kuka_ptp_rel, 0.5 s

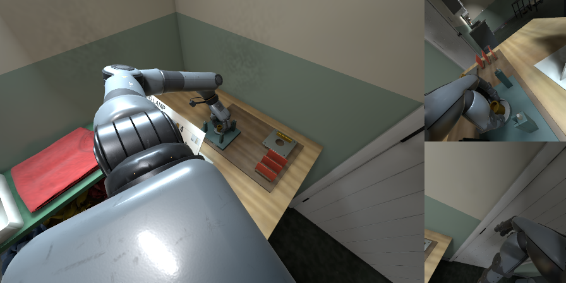R joints 105 45 -60 74 -105 92 -130, 602 2 560, 0 0 -100, 100 0 0, 96, tips 17 -13 122, 29 106 123, 6 107 125, -18 107 121. L joints -6 77 -15 84 119 -62 -89, 394 504 58, -1 0 -100, -39 92 1, 29, tips 17 -24 124, 26 -70 124, 6 -70 125, -13 -40 67. Torso joints 753. Base. Head 59 55. Camera 87 63 697, 30 49 -82, 86 -51 0

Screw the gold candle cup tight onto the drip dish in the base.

R: PTP_REL {A1 -0.07, A2 -0.19, A3 -0.12, A4 0.01, A5 -0.11, A6 -0.10, A7 0.15}
L: PTP_REL {A1 -13.60, A2 10.63, A3 -0.62, A4 13.64, A5 2.65, A6 33.64, A7 29.83}
L: GRIP(29.1)
SET_torso({t1 1.7})
